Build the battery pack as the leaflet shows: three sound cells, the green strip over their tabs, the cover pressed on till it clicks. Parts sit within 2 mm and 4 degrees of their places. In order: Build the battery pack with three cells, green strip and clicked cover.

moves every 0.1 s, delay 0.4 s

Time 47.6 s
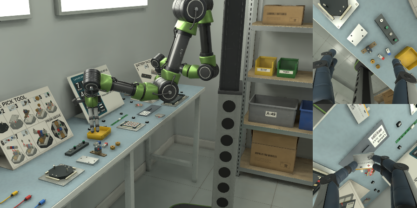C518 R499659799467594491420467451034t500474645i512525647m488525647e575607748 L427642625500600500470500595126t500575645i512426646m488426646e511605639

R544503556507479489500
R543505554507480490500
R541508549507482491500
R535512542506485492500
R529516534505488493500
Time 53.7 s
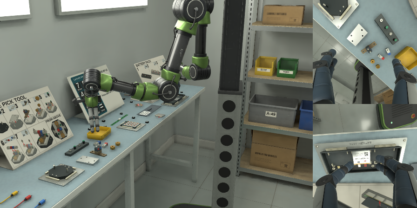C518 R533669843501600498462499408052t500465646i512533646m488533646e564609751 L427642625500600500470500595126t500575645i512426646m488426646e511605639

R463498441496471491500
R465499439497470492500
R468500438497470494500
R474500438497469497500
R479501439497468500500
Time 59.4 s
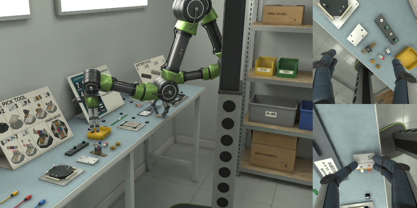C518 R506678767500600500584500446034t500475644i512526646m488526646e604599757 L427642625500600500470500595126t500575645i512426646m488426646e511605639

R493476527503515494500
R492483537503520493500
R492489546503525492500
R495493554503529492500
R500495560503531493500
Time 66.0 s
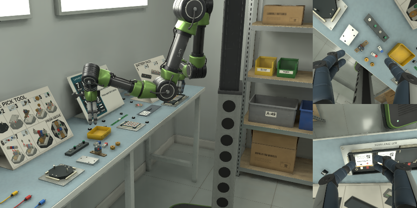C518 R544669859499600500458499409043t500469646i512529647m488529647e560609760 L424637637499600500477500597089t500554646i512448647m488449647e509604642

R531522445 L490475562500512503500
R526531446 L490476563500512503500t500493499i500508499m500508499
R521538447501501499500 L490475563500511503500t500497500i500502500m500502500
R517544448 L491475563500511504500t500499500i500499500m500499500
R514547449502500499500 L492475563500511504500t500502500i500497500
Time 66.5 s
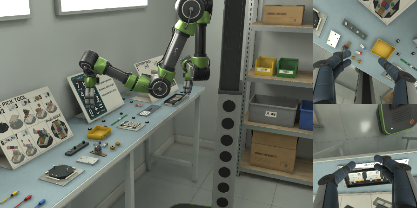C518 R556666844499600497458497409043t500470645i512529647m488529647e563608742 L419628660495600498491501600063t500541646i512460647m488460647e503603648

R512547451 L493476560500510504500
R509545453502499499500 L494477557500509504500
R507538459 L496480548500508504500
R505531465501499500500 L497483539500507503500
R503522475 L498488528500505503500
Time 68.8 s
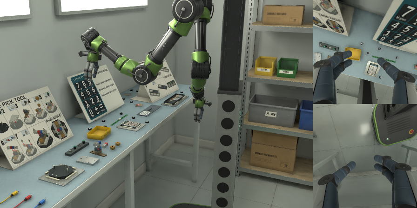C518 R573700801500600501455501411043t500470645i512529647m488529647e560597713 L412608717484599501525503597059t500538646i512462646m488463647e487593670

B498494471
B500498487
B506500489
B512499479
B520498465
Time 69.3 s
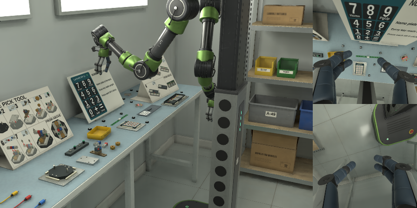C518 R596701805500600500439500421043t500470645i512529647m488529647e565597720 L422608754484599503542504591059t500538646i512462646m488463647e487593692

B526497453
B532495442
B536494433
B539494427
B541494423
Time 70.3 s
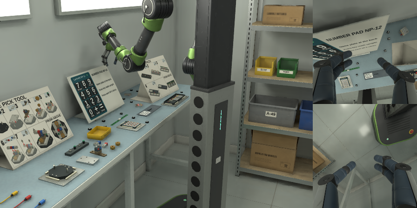C518 R607700807501600500416501446043t500470645i512529647m488529647e553597737 L426608817486599508570504571059t500538646i512462646m488463647e469593735

B530496443
B525496453
B519497465
B512499478
B505500490
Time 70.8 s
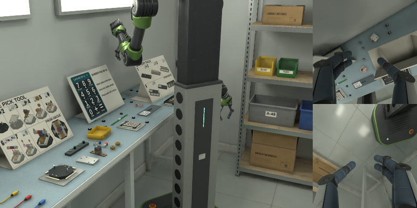C518 R617701808501600500405501469043t500470645i512529647m488529647e545597754 L444609864489599511586504551059t500538646i512462646m488463647e464593774

hold
hold
hold
hold
hold
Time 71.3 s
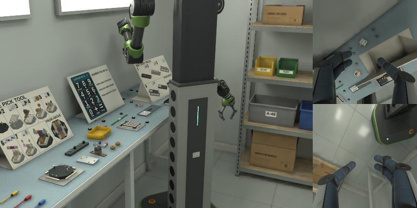C518 R620701807501600500402500478043t500470645i512529647m488529647e543597762 L454608879490599512590504542059t500538646i512462646m488463647e465593791

hold
hold
hold
hold
L500503499
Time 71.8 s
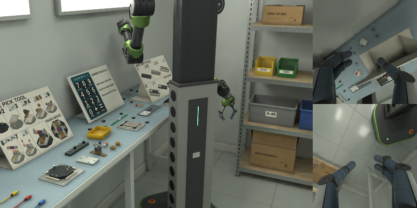C518 R620701807501600500402501478043t500470645i512529647m488529647e544597761 L453608879490599512590504542059t500538646i512462646m488463647e465593791

L499509501
L497519502499500499500
L495528503
L493540504499499498500
L492549504
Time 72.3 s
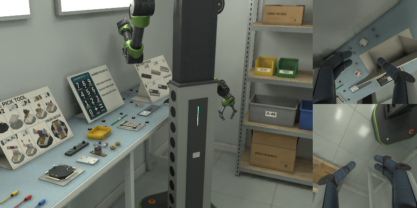C518 R620701807501600500402501478043t500470645i512529647m488529647e544597762 L453609879490599512590504542059t500538646i512462646m488463647e465593791

L491558504
L492563504500499500500
L492566503
L493567503501500501500
L494566501
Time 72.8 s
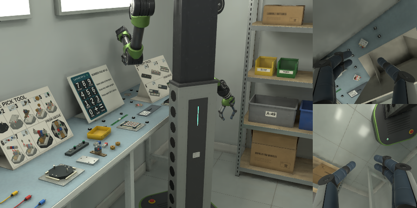C518 R620701807501600500402501478043t500470645i512529647m488529647e544597762 L451624881492599511590503543059t500538646i512462646m488463647e465594789

L495563500502501502500
L497557498
L498550498502501502500
L499540498
L500530498
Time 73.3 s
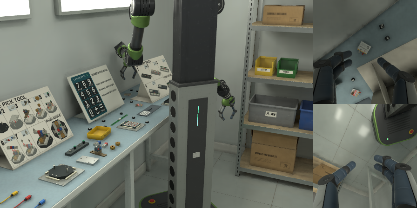C518 R620701807501600500402501478043t500470645i512529647m488529647e544597762 L447652882492599511590503543059t500538646i512462646m488463647e465595787

L500519498
L500512498
hold
hold
hold
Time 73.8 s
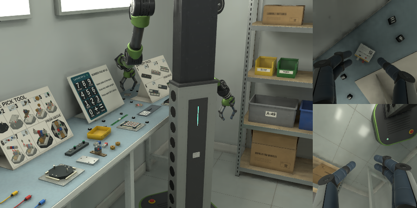C518 R620701807501600500402501478043t500470645i512529647m488529647e544597762 L447671882490599512590504542059t500538646i512462646m488463647e464594788

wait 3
L500503500
L499506501
L499511502
L499513502
L499512501
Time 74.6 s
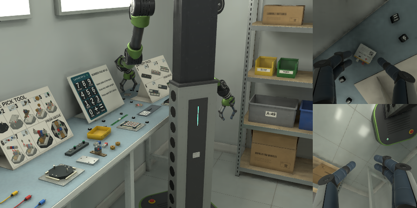C518 R620701807501600500402501478043t500470645i512529647m488529647e544597762 L446673882490599513590504543059t500538646i512462646m488463647e464594789

L500508500
hold
hold
hold
Lt500496500i500504500m500504500
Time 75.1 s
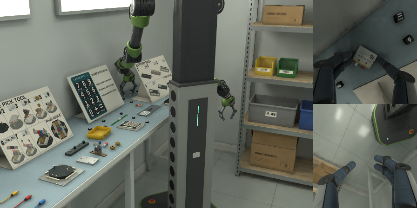C518 R620701807501600500402501478043t500470645i512529647m488529647e544597762 L446678883490599512590504543059t500538646i512462646m488463647e463592792

Lt500495500i500505500m500505500
Lt500495500i500505500m500505500
Lt500495500i500505500m500505500
Lt500501500i500505500m500499500
Lt500501500i500505500m500499500
Li500505500
Li500505500
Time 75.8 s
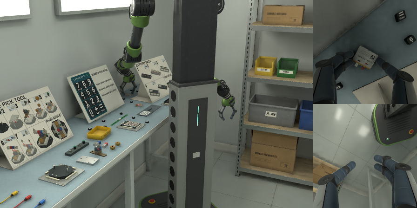C518 R620701807501600500402501478043t500470645i512529647m488529647e544597762 L446679883490599513590504543052t500535646i512466646m488466647e462592792

Li500505500
Li500505500
Li500501500
Lt500495499i500502499m500503499
Lt500490498i500505498m500507499
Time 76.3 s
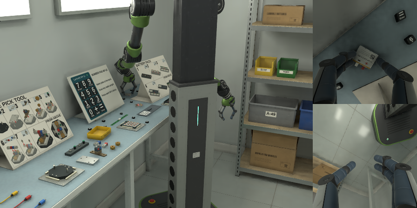C518 R620701807501600500402501478043t500470645i512529647m488529647e544597762 L446679883490599512590504543048t500535646i512473646m488466647e462592792

Lt500488498i500508498m500509499
Lt500493499i500506499m500505500
hold
Lt500496499i500501500m500505499
Lt500495499i500502499m500506499
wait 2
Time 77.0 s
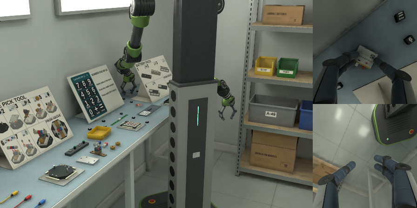C518 R620701807501600500402501478043t500470645i512529647m488529647e544597762 L446679883490599513590504542037t500528644i512480645m488468646e462592792

L500500499
hold
L500499499
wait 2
Lt500501500i500498501m500502500
Lt500503501i500496502m500499500
Li500496501
Lt500498500i500502500m500504500
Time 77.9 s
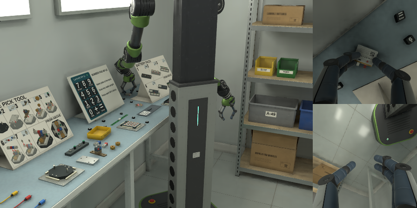C518 R620701807501600500402501478043t500470645i512529647m488529647e544597762 L446679883490599512590504542033t500526644i512482644m488470646e462592792

Lt500496500m500505500
Lt500495499i500505499m500506499
hold
L501500497t500496499
L503500493
L505500488
L508500482t500496499
L509499481t500496499i500502500m500506499
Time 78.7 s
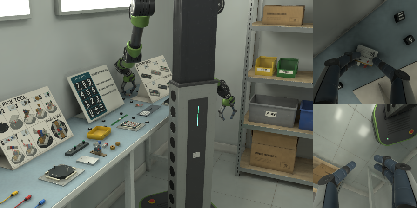C518 R620701807501600500402501478043t500470645i512529647m488529647e544597762 L446678883490599513590504542032t500526645i512483645m488470647e462592792

L508499482t500496499m500506499
L506499488t500498499i500499500m500504499
L503500493500501500500t500505500i500490501m500498500
Lt500512502i500481502m500492501
Lt500514502i500480502m500489501
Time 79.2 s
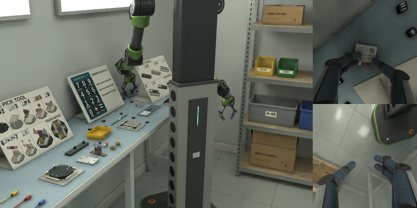C518 R620701807501600500402501478043t500470645i512529647m488529647e544597762 L447679879490599513590504543029t500524644i512484645m488472646e465596786

hold
hold
hold
hold
L501498499
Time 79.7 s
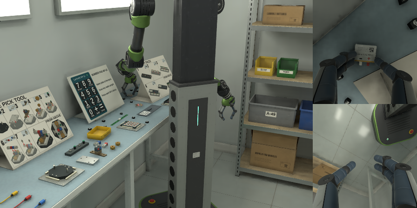C518 R620701807501600500402501478043t500470645i512529647m488529647e544597761 L449679875490599513591504542048t500534645i512470647m488467647e466598782

L500496499
L500495499
L500496499
hold
hold
hold
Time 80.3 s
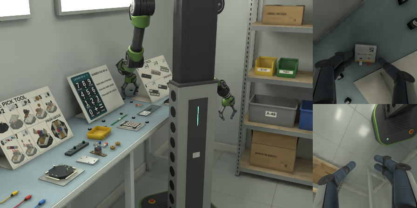C518 R620701807501600500402501478043t500470645i512529647m488529647e544597762 L449678875490599513591504542058t500538646i512463647m488462647e466598782

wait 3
L500499501499499498500
L499499503497498497500
L497500507495496495500
L496501509494496495500
L496502507494497496500
L498503504496498497500
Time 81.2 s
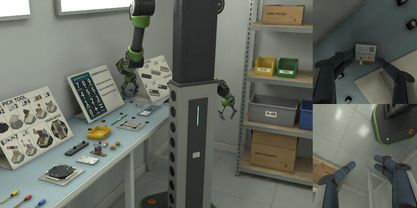C518 R620701807501600500402501478043t500470645i512529647m488529647e544597762 L449677875490599512591504542058t500538646i512463647m488462647e466598782

hold
hold
hold
Lt500496500i500505500m500504500
Lt500495500m500505500
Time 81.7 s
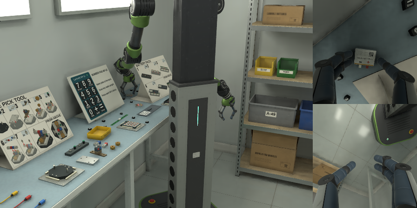C518 R620701807501600500402501478043t500470645i512529647m488529647e544597762 L448678878496600504589501546058t500538646i512463647m488462647e462592791

Lt500495500i500506500m500505500
Lt500495500i500506500m500505500
Lt500495500i500506500m500505500
Lt500494500i500506500m500505500
Lt500494500i500506500m500506500
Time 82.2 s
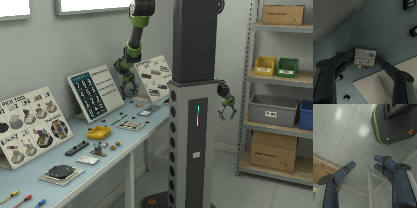C518 R620701807501600500402501478043t500470645i512529647m488529647e544597762 L448679878497600504589501546053t500536646i512466647m488465647e462592792

Lt500500499i500506500m500500499
Li500506500m500499500
Lt500496499i500503499m500503499
Lt500491498i500505498m500507499
Lt500487497i500508497m500510498
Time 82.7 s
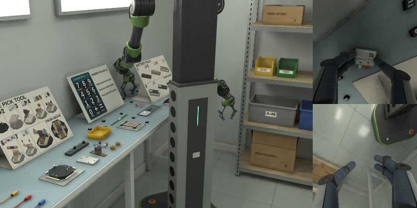C518 R620701807501600500402501478043t500470645i512529647m488529647e544597762 L448679878497600504589501546039t500528646i512473647m488471647e462592792

hold
Lt500489497
hold
hold
R501500498500502500500 L500499499
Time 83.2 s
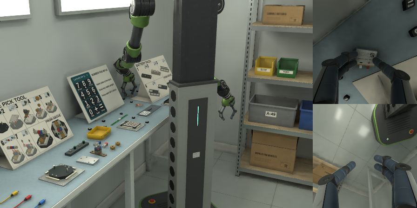C518 R620701807501600500402501478043t500470645i512529647m488529647e544597762 L448679878497600504589501546034t500526645i512476647m488475646e462592792

R502500496500504501500 L500497499
R503500492500508501500 L500492499
R504499488500512501500 L500487499
R504499484500517501500 L500479499
R504499480499520501500 L500473499501501500500
R504500478499523500500 L499468497502504501500
R504500477499523500500 L497467492502507503500
R504499479500521499500 L494469486504511504500
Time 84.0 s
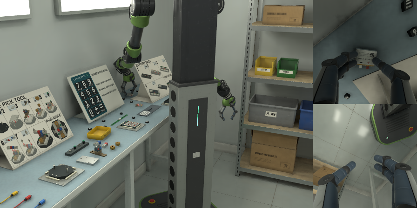C518 R621701805500600500401500486043t500470645i512529647m488529647e543598763 L448677878497600504589501546034t500526645i512475647m488474646e462592791

R503499482500518499500 L490471481505515506500
R502499486500513499500 L487477476507520507500
R501500490500509499500 L485480472508524508500
R500500494 L484484470510527509500
L483485469511528510500
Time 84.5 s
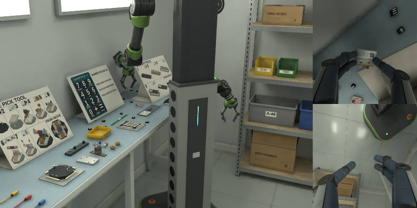C518 R622701797499600500401499517043t500470645i512529647m488529647e541598768 L447664876495600507592502540034t500526645i512475647m488474646e464596785

L485486469512528510500
L487486469512528510500
L490486470513527511500
L493487471513526513500
L497487471513525514500
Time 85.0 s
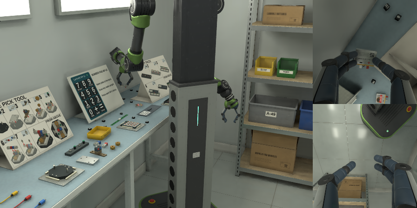C518 R622700793501600500405500530043t500470645i512529647m488529647e539597770 L440656866488596524599510508034t500526645i512475647m488474646e466602773

L501486472513525515500
L505486473512525516500
L509485474510525517500
L513485474508525519500
L515485475506524520500
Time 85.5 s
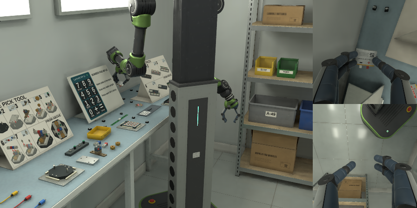C518 R622700793501600500405501530043t500470645i512529647m488529647e539597769 L436650854486587547592529473034t500526645i512475647m488474646e470607758

L515485475504524521500
L513485474502524521500
L508485474500524522500
L504485473499523522500
L499485473497523522500
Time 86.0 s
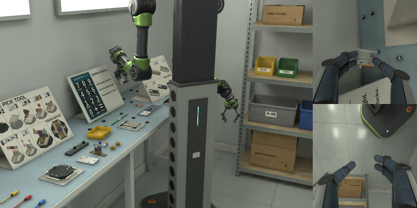C518 R622700793501600500405501530043t500470645i512529647m488529647e539597769 L439644843486576564566555449034t500526645i512475647m488474646e479609744

L494485472495523522500
L490485472493522522500
L487485472492522522500
L485485474491521521500
L485486475490519519500
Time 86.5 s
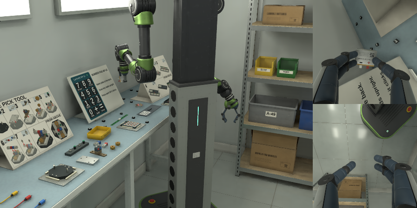C518 R622700793501600500405501530043t500470645i512529647m488529647e539597769 L442638833486571569529570435034t500526645i512475647m488474646e485608732

L486487478490516516500
L489489481491513513500
L492492486493509509500
L495495491495506506500
L497497495
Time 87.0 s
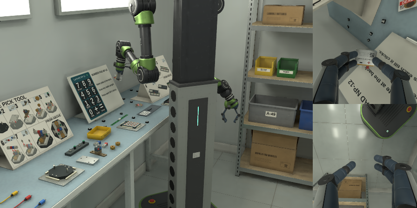C518 R622700793501600500405500530043t500470645i512529647m488529647e539597769 L437632822486574566484564425034t500526645i512475647m488474646e488607727

hold
hold
hold
hold
hold
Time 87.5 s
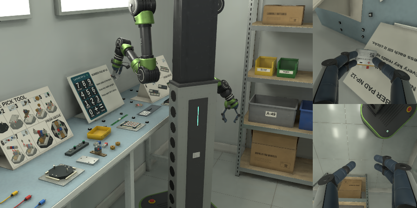C518 R622700793501600500405500530043t500470645i512529647m488529647e539597769 L433629815485579560462551423034t500526645i512475647m488474646e489607726

L501500500
hold
hold
L501499500
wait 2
B500498500
B499492502
B497483504
B495474506
B493465508
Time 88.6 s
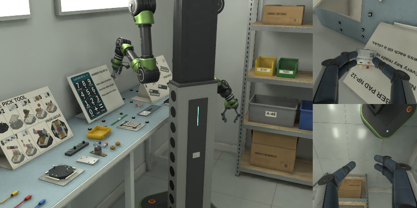C518 R622700793501600500405501530043t500470645i512529647m488529647e539597769 L433629815485579560462551423034t500526645i512475647m488474646e489607727

B492457510
B491449512
B491443514
B490438515
B489435515
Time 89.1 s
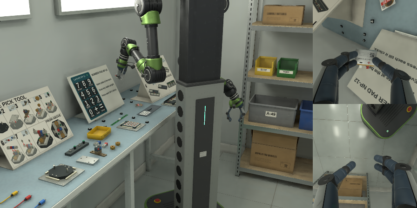C518 R633700798501600500404501528043t500470645i512529647m488529647e549598772 L443629816484579559464551422034t500526645i512475647m488474646e499607728

R501500500 B488431516
B488429517
B488429517
B489430517
B489431516
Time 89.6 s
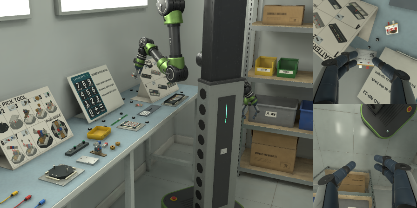C518 R661700811501600500403501523043t500470645i512529647m488529647e577597781 L471629820480579558468551420034t500526645i512475647m488474646e529607735

B489434515
B489439514
B491444514
B492451512
B493458510
